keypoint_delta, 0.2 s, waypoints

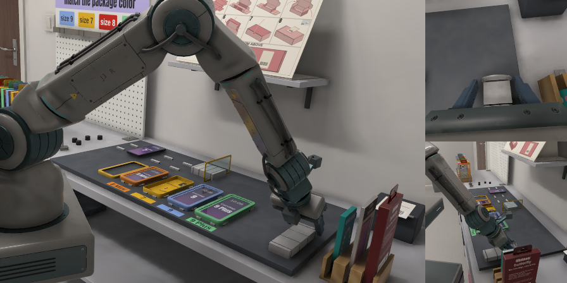R 258 416 859, 39 77 51, 79 0 -61, 66. Base. Camera 1223, 2 26 96, 100 -9 0

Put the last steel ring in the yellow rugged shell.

R499500499512500492490500509 B500500500
